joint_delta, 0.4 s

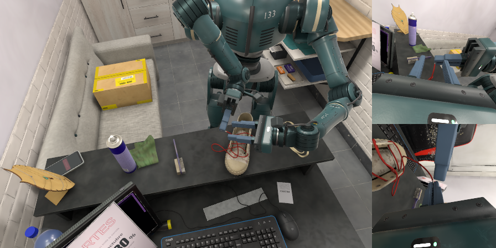R joints 124 -7 -138 123 -135 89 55, 477 -57 154, 94 -18 -30, 31 9 95, 2. L joints 53 26 -49 81 -57 65 -68, 499 -21 172, -14 -97 -20, -99 15 0, 44. Torso joints 487. Base. Camera 951 -30 785, -59 -19 -79, -20 98 -9

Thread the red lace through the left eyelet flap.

R500500500500500500500498 L542517441542424479588500
